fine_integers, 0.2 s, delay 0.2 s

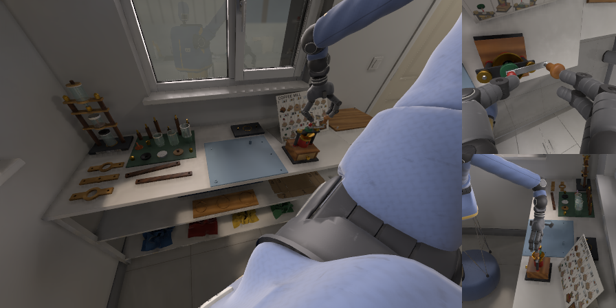R 364 -868 252, -24 -30 -92, -58 -72 39, 64, tips 0 -44 171, 15 43 172, -15 42 172. Base. Camera 117 -63 627, 57 -48 -66, -65 -76 0
36431,-86821,25207,26042,-9193,-1871,6424,0,-4422,17113,1517,4263,17232,-1517,4241,17225,0,0,0

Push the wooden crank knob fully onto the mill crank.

36370,-86818,24275,25877,-9237,-2000,6377,0,-4420,17119,1517,4225,17228,-1517,4233,17233,-4,-2,-2
